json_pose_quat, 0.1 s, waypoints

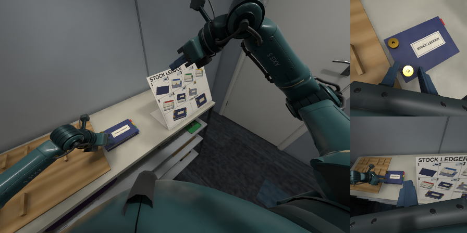R 487 -96 372, 55 56 -62, 72 -70 1, 0. L 483 238 48, 49 -9 -87, -18 -98 0, 44. Base. Camera 109 -17 521, 70 -15 -70, -21 -98 0
{"right": {"position": [0.487, -0.096, 0.372], "rotation": [0.167, -0.829, -0.352, -0.401], "gripper": 0.000}, "left": {"position": [0.483, 0.238, 0.048], "rotation": [0.021, 0.962, -0.085, 0.257], "gripper": 0.044}, "base": [0.000, 0.000, 0.000]}

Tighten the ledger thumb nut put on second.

{"left": {"position": [0.483, 0.238, 0.070], "rotation": [0.021, 0.963, -0.085, 0.257]}}
